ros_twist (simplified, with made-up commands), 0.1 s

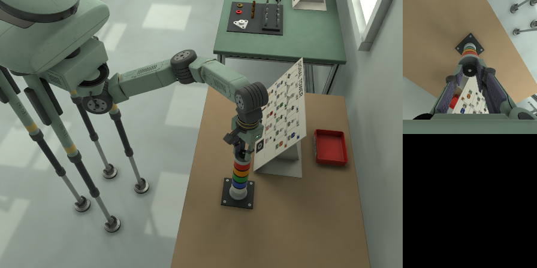R 817 19 278, 0 0 -100, -93 37 0, 28. Base. Camera 1019 -577 1147, -32 53 -78, 87 49 -2

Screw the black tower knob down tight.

twist: {linear: {x: 0.000, y: 0.000, z: 0.000}, angular: {x: 0.00, y: 0.00, z: -2.09}}
gripper: {position: 0.022}
cmd_vel: {linear: {x: 0.000, y: 0.000}, angular: {z: 0.00}}
